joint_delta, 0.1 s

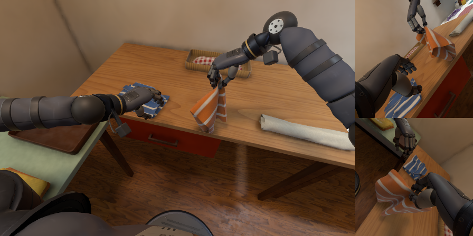R joints 79 22 -64 75 98 -79 -40, 569 -15 1052, 0 1 -100, -1 100 1, 0, tips 18 44 122, 22 60 125, 4 59 125, -12 55 122, -27 56 109. L joints 75 81 -94 140 20 -34 64, 448 193 994, 37 -21 -90, -79 44 -43, 45, tips 15 -17 125, 21 -77 126, 4 -77 125, -13 -77 122, -27 -79 110. Torso joints 703. Base. Head 15 52. Camera 117 19 1408, 60 16 -78, 26 -97 0

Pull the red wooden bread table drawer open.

R500499500498501499499500t500519491i499485494m500493497r500500500l500501500 L500499500499502500499501t500500500i500500500m500500500r500500500l500500500 B500500500
